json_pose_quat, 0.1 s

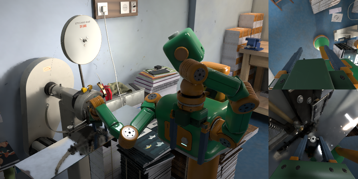R 223 -402 21, -31 -40 -86, -80 60 0, 41. L 336 182 252, 0 0 -100, 0 -100 0, 80. Camera 813 495 656, -63 -69 -37, -74 68 -1
{"right": {"position": [0.223, -0.402, 0.021], "rotation": [0.236, 0.432, -0.863, 0.116], "gripper": 0.041}, "left": {"position": [0.336, 0.182, 0.252], "rotation": [0.000, 1.000, 0.000, -0.001], "gripper": 0.080}}

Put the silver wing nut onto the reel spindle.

{"right": {"position": [0.227, -0.394, 0.047], "rotation": [0.243, 0.432, -0.858, 0.135], "gripper": 0.032}, "left": {"rotation": [0.000, 1.000, 0.000, 0.000]}}
